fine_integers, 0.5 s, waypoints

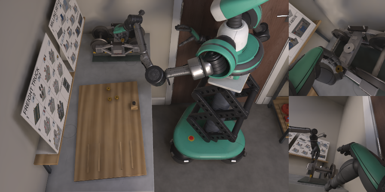R 363 -97 91, 70 69 -15, 29 -9 95, 96, tips 15 -12 123, 21 106 124, 4 106 125, -13 107 122, -28 104 102. L 618 159 157, 0 0 -100, -100 2 0, 17, tips 16 -29 125, 23 -62 125, 6 -61 125, -10 -43 56, -22 -42 51. Base. Camera -150 1215 1299, 31 -52 -79, -87 -50 -1
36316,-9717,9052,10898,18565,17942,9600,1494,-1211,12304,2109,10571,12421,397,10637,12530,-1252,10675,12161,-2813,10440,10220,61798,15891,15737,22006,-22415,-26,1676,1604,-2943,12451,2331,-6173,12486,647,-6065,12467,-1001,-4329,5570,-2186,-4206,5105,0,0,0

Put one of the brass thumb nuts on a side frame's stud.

36288,-9716,9053,10897,18564,17941,9600,1492,-1200,12307,2113,10562,12425,393,10631,12533,-1256,10666,12164,-2815,10434,10224,61808,15879,14827,19694,-24471,-45,172,1503,-3940,12151,2271,-5851,12388,586,-5476,12233,-1031,-4272,5572,-2137,-4167,5126,-13,-4,1
